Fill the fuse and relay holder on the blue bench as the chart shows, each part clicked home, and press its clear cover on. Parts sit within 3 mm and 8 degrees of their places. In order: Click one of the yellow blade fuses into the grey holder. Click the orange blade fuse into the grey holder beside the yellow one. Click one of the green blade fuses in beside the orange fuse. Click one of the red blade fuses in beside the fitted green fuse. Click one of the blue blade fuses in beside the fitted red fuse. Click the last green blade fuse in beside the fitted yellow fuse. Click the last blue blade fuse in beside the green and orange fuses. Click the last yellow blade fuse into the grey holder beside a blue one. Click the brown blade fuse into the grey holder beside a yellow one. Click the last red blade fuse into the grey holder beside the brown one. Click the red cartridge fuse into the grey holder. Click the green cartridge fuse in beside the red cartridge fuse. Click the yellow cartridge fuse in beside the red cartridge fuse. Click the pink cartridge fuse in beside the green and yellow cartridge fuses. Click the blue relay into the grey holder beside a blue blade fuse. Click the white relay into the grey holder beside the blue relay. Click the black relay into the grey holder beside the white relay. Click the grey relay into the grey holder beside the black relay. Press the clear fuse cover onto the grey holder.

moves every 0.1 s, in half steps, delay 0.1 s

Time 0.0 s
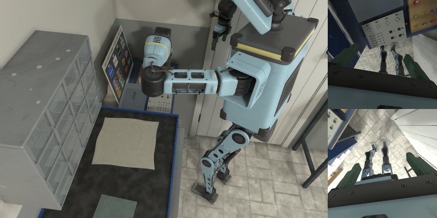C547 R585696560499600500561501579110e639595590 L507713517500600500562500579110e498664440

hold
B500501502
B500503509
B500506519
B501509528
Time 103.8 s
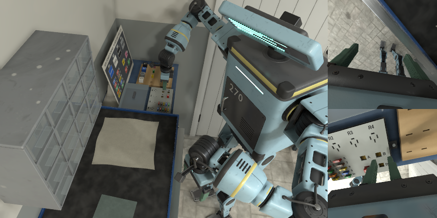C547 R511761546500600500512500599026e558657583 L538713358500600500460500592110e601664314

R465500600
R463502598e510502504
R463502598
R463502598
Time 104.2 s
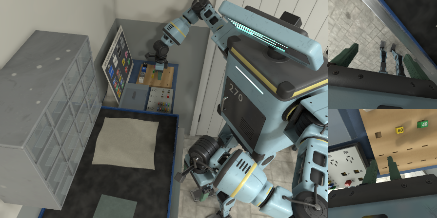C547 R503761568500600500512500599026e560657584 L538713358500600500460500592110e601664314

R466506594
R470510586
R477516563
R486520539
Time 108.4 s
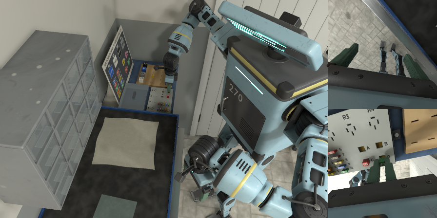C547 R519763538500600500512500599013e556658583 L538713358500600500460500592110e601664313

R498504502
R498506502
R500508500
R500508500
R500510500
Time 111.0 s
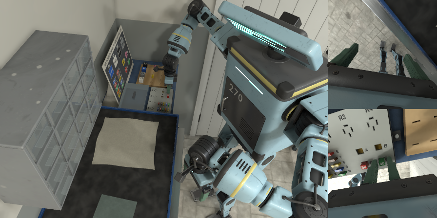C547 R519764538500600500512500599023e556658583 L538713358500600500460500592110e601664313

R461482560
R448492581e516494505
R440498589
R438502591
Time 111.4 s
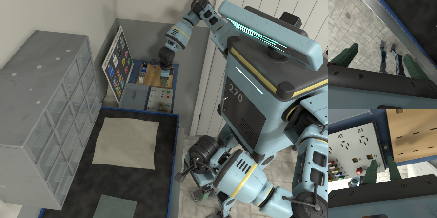C547 R510761552500600500512500599026e559656584 L538713358500600500460500592110e601664313

R440504591502498500500
R444506587
R450510579
R463518556
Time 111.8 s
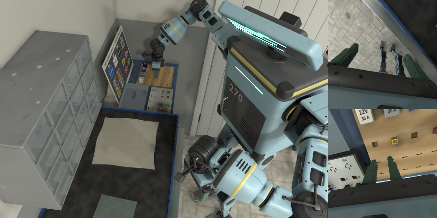C547 R498762571501600500511500599026e555659582 L538713358500600500460500592110e601664313

R480522533
R491514514
R498506504
hold
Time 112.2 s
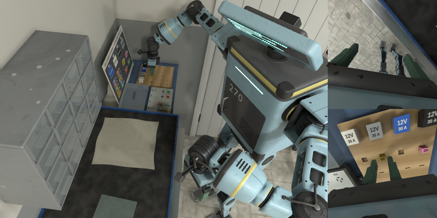C547 R493765577501600500511500599026e553661581 L538713358500600500460500592110e601664313

R502502500
hold
hold
R500512500
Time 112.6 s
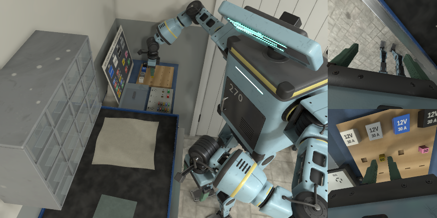C547 R494765577500600500511500599026e553661581 L538713358500600500460500592110e601664313

R500522500
R500524500
R500520500
R500514500
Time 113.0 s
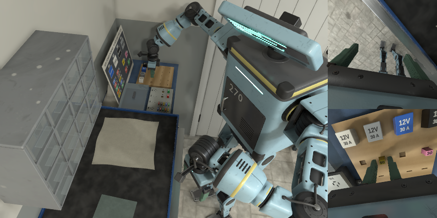C547 R494770577501600500511500599026e550663580 L538713358500600500460500592110e601664313

hold
R500502500
R500502500500500500474
hold
hold
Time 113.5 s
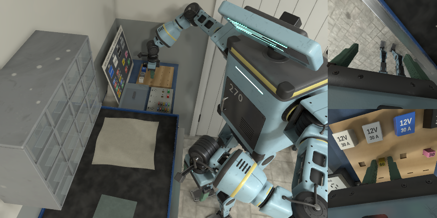C547 R494771577500600500511500599026e550664580 L538713358500600500460500592110e601664313

hold
hold
hold
hold
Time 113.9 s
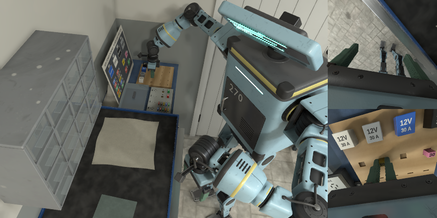C547 R494771577500600500511500599013e550664580 L538713358500600500460500592110e601664313

hold
R502480498
R502462494
R509454474
R517458445
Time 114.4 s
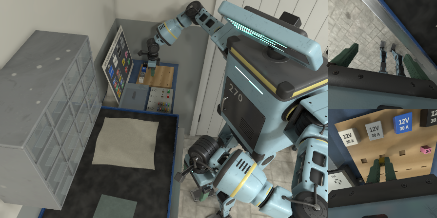C547 R494765575500600500511500599013e553661581 L538713358500600500460500592110e601664313

R524472423
R530486410
R531496404
R531498404
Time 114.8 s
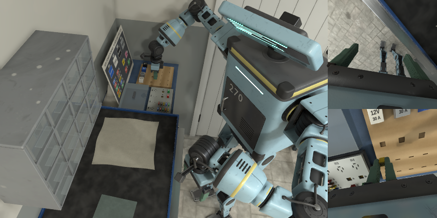C547 R500761557500600501511499599013e555658582 L538713358500600500460500592110e601664313

R531500402498500500500
R531502404
R528502415
R524506423
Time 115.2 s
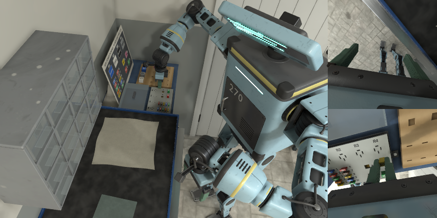C547 R507761537500600500511500599013e551661581 L538713358500600500460500592110e601664313

R519510443
R512514463
R507510484
R502506496
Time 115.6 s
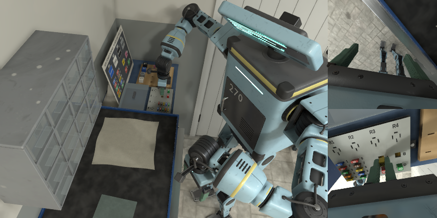C547 R509763528500600500511500599013e547665579 L538713358500600500460500592110e601664313

R500502500
hold
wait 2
R500502500
R500506500
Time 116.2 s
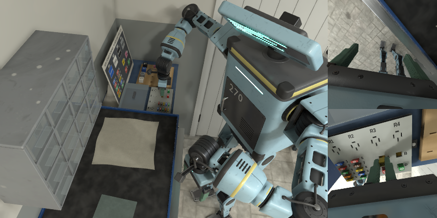C547 R509764528500600500511500599013e547665579 L538713358500600500460500592110e601664313

R500508500
R500508500
R500508500
R500512500
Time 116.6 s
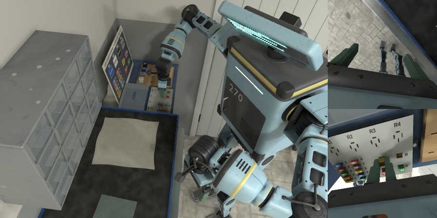C547 R509765528500600500511500599013e547666578 L538713358500600500460500592110e601664313

R500514500
R500516500
R500520500
R500522500
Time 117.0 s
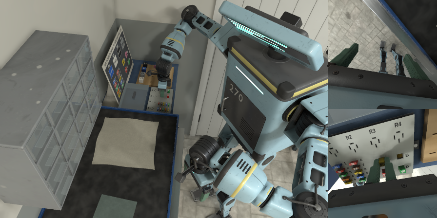C547 R509766528500600500512500599013e546667578 L538713358500600500460500592110e601664314

R500520500
hold
R500506500
R500498500
R500496500
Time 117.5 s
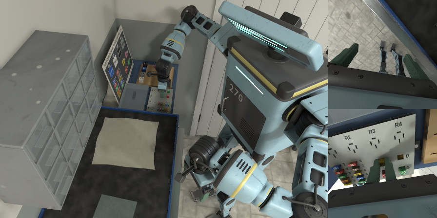C547 R509767528500600500512500599013e546667578 L538713358500600500460500592110e601664313

hold
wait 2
R500500500
hold
hold
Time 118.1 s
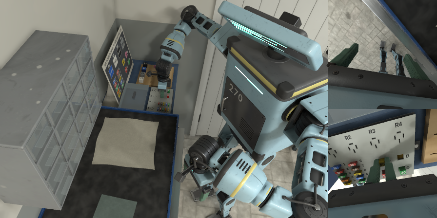C547 R509767528500600500511500599013e546667578 L538713358500600500460500592110e601664313

hold
R500500500500500500510
hold
hold
hold
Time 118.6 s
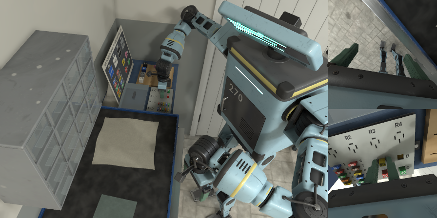C547 R509767528500600500511500599023e546667578 L538713358500600500460500592110e601664313

hold
R500486502
R498470506
R495470528
R491480559500500500503
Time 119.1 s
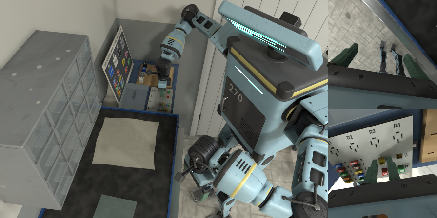C547 R509763529500600500511500599023e549664579 L538713358500600500460500592110e601664313

R486490583
R483496597
R483500601
R481500601
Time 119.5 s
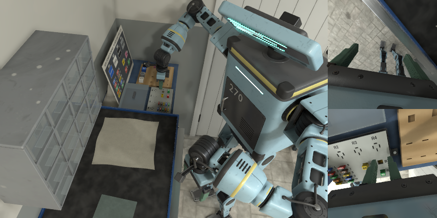C547 R507761544500600500511500599026e554658582 L538713358500600500460500592110e601664313

R481500601
R483500605
R483500605
R483500601e508508504
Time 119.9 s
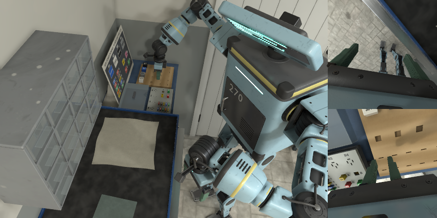C547 R503761569500600500511500599026e558654583 L538713358500600500460500592110e601664313

R481502601e504512502
R481502601
R485506595502500500500
R484508587
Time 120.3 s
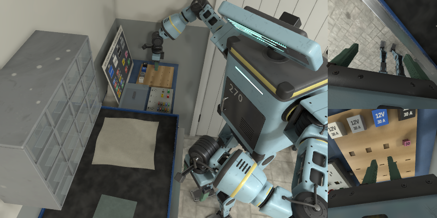C547 R499761588500600499511501599026e558656583 L538713358500600500460500592110e601665313

R489516563
R492520540
R497516520
R500508506
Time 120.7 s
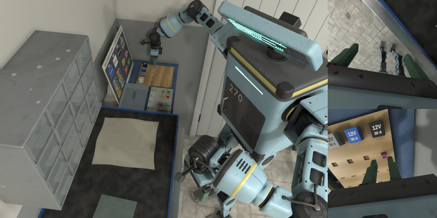C547 R497764603500600500511500599026e553662581 L538713358500600500460500592110e601664313

hold
hold
R500500500
hold
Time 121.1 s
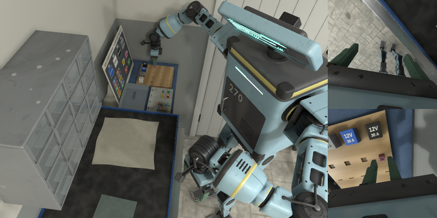C547 R497765603500600500511500599026e553662581 L538713358500600500460500592110e601664313

hold
R500510500
R498522500
R498526498
R498522498
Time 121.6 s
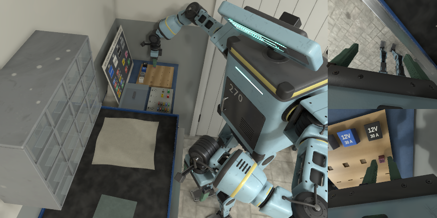C547 R497768603500600500511500599026e551663581 L538713358500600500460500592110e601664313

R500514500
R502506502
R500502500
hold
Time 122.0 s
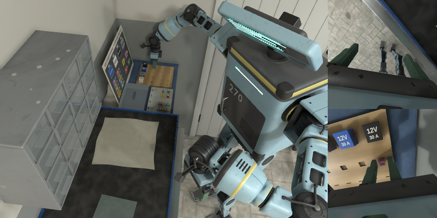C547 R497771603500600500511500599026e550665580 L538713358500600500460500592110e601664313

hold
R500500500500500500474
hold
hold
hold
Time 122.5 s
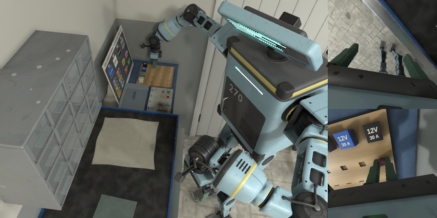C547 R497771603500600500511500599013e550665580 L538713358500600500460500592110e601664313

hold
hold
R500480500
R502460492
R508454468
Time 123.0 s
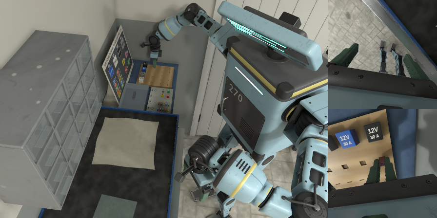C547 R496768603500600500511500599013e551664580 L537713358500600500460500592110e601664313

R513460439
R518472417
R521486403
R523496399
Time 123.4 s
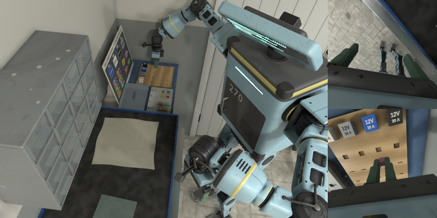C547 R500760586500600501511499599013e558655583 L538713358500600500460500592110e601664313

R523500399
R523500397
R523500399e498506500
R523500397e496512500
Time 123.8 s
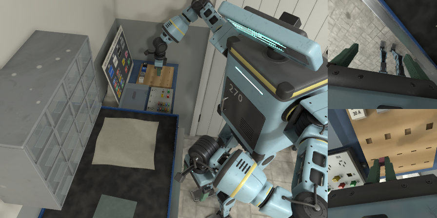C547 R505760564500600501511499599013e559654583 L538713358500600500460500592110e601664313

R521500401
R522504407
R520506419
R515510437
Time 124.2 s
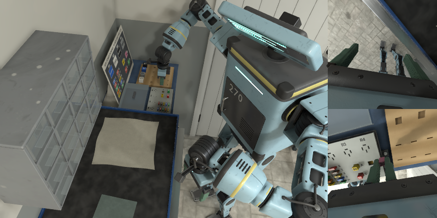C547 R509761546500600501511499599013e556656582 L538713358500600500460500592110e601664313

R510512461
R503510480498500500500
R500506494
R500502500
